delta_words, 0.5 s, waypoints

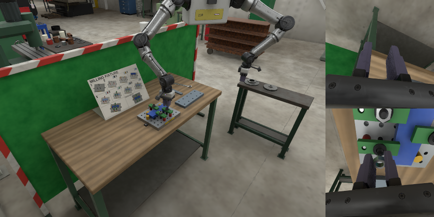R 24 740 1131, 1 100 -1, -89 1 46, 18. L 635 699 1423, 0 100 0, -45 0 -89, 28. Base. Camera 1739, 0 57 82, 100 1 0

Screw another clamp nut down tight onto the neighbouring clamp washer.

R down 10 tipaway 0 close 18 L away 1 tipnear 1 B500500500
